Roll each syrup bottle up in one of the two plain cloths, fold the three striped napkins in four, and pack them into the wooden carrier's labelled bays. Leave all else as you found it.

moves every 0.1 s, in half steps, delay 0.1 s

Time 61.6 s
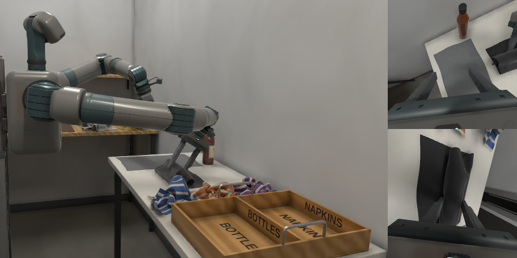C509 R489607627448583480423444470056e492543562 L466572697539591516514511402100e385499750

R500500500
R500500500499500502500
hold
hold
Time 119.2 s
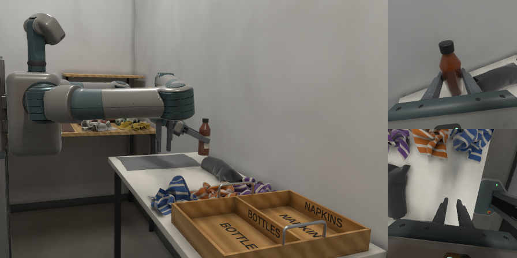C509 R477582609500600500407500464028e490526526 L524585689589544511511501401055e408534742

L465496501510512517500
L463498500511514520500
L460498502515516523500e487434503
L460498502516518525500
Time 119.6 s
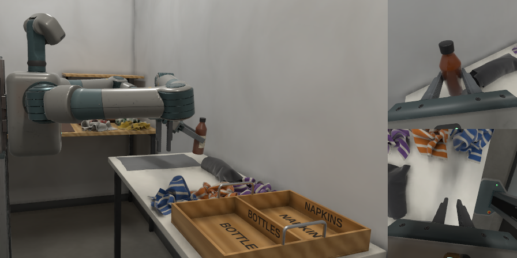C509 R477582609500600500407500464028e490526526 L518585690584553507503509400055e404524744

L456498501518520527500
L454500500518522527500
L452502500519522530500
L452502502520522532500
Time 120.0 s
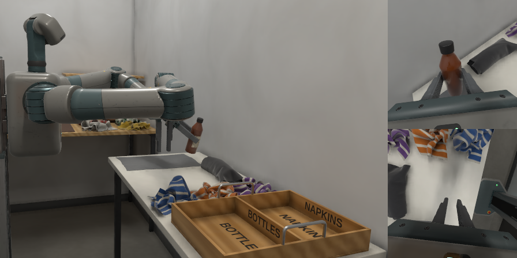C509 R477582609500600500407500464028e490526526 L511585690575566503488518402055e402512743

L452502502520524532500e501422473
L452500502520524532500
L450500501520524532500
R498502499 L448500503520524532500
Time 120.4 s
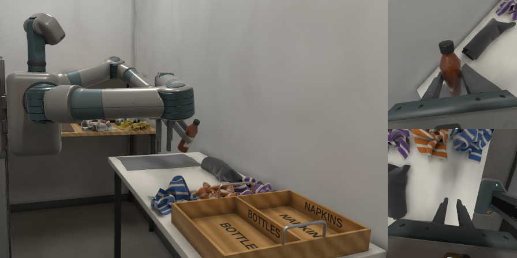C509 R477582609500600500407500464028e490526526 L503586690562579502471525408055e402499739

L448500503520524532500
L448500503520524532500
L448502501520522532500
L448502501520522532500
